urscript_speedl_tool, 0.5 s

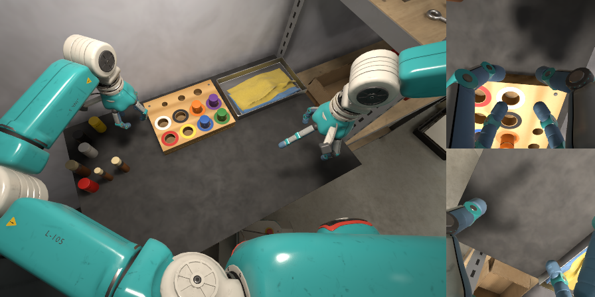R 253 471 242, 0 100 1, -28 -1 96, 92, tips 0 -53 123, 96 0 108, 0 52 123, -96 0 109. L -247 530 336, 1 100 1, -98 1 22, 46, tips 0 30 123, 30 0 124, 0 -30 123, -30 0 123. Base. Camera 642, 3 91 40, 100 -4 0

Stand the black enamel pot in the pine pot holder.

speedl(in_tool([0.000, 0.000, 0.000, 0.00, 0.00, 0.00]), a=5) # right
rq_move(68) # right
set_thumb([0.000, 0.000, 0.000]) # right
set_index([0.000, 0.000, 0.000]) # right
set_middle([0.000, 0.000, 0.000]) # right
set_ring([0.000, 0.000, 0.000]) # right
speedl(in_tool([0.074, 0.165, -0.001, -0.01, 0.00, -0.06]), a=5) # left
rq_move(160) # left
set_thumb([0.000, 0.000, 0.000]) # left
set_index([0.000, 0.000, 0.000]) # left
set_middle([0.000, 0.000, 0.000]) # left
set_ring([0.000, 0.000, 0.000]) # left
set_base([0.000, 0.000, 0.000])
